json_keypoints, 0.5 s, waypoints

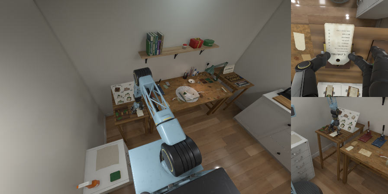R 754 42 928, 1 -1 -100, 1 100 -1, 54, tips 0 -40 176, 30 100 174, 0 37 178, -30 100 174. Base. Camera 14 180 2044, 63 -20 -75, -30 -95 0
{"arm": {"points": [752.9, 42.5, 1048.0, 753.9, 4.5, 928.3, 754.4, 78.8, 927.8], "thumb": [0.0, -40.4, 176.1], "index": [30.3, 100.0, 173.8], "middle": [0.0, 37.2, 178.4], "ring": [-30.3, 100.3, 173.8]}, "base": [0.0, 0.0, 0.000]}

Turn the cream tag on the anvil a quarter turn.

{"arm": {"points": [784.2, 41.4, 1043.1, 785.3, 10.9, 923.3, 785.2, 70.2, 922.9], "thumb": [0.0, -34.3, 175.4], "index": [30.3, 99.9, 173.9], "middle": [0.0, 28.3, 176.9], "ring": [-30.3, 99.9, 174.0]}, "base": [0.1, 0.0, 0.000]}
